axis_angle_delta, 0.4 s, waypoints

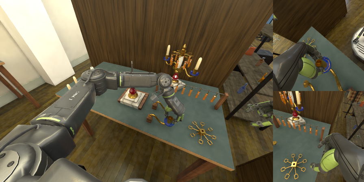R 520 -303 204, 1 50 -87, 100 -1 0, 34, tips 15 13 124, 16 80 126, 6 43 74, -10 40 66, -21 39 59. L 460 -6 89, 0 7 -100, 24 97 7, 20, tips 15 -28 124, 24 -63 126, 6 -63 125, -10 -42 57, -21 -41 52. Base. Head 24 42. Camera 99 32 572, 68 30 -67, 41 -91 0

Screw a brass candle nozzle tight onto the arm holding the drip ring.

right position: 0.0 0.0 -0.2; rotation: -0.15 0.98 0.16 0.2; gripper: 3.4; thumb: 0.0 0.0 0.0; index: 0.0 0.0 0.0; middle: 0.0 0.0 -0.1; ring: 0.0 0.0 0.0; little: 0.0 0.0 0.0
left position: 0.0 0.0 -0.1; rotation: 0.01 0.07 -1.00 41.2; gripper: 0.6; thumb: 0.1 -1.7 -0.5; index: -0.2 0.9 -0.3; middle: 0.1 0.6 -0.2; ring: 0.0 -0.1 -0.1; little: 0.0 0.0 0.0
base: 0.0 0.0 0.0
